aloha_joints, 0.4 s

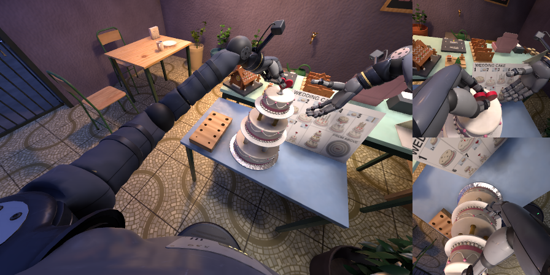R joints 99 43 -103 49 129 -81 102, 677 -287 375, 16 91 -37, -4 -37 -93, 96, tips 15 -20 119, 21 113 120, 4 114 121, -12 114 117, -28 112 97. L joints 72 3 -48 68 63 -60 54, 648 -154 437, -17 -75 -64, -97 23 0, 0, tips 16 -36 125, 16 -56 127, 6 -44 65, -10 -42 57, -22 -42 52. Torso joints 725. Base. Head 13 52. Camera 124 17 709, 60 14 -78, 22 -97 0
[1.256, 0.049, -0.835, 1.195, 1.105, -1.039, 0.937, 0.00, 0.016, -0.036, 0.125, 0.016, -0.056, 0.127, 0.006, -0.044, 0.065, -0.010, -0.042, 0.057, -0.022, -0.042, 0.052, 1.732, 0.742, -1.790, 0.849, 2.258, -1.413, 1.776, 1.00, 0.015, -0.020, 0.119, 0.021, 0.113, 0.120, 0.004, 0.114, 0.121, -0.012, 0.114, 0.117, -0.028, 0.112, 0.097, 0.725, 0.000, 0.000, 0.000, 0.227, 0.902]

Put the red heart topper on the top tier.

[1.257, 0.048, -0.836, 1.193, 1.105, -1.040, 0.937, 0.12, 0.016, -0.027, 0.125, 0.015, -0.066, 0.126, 0.006, -0.045, 0.068, -0.010, -0.042, 0.060, -0.022, -0.040, 0.056, 1.733, 0.743, -1.790, 0.851, 2.258, -1.413, 1.777, 1.00, 0.015, -0.020, 0.119, 0.021, 0.114, 0.120, 0.004, 0.115, 0.121, -0.012, 0.114, 0.118, -0.028, 0.112, 0.097, 0.724, 0.000, 0.000, -0.001, 0.226, 0.902]
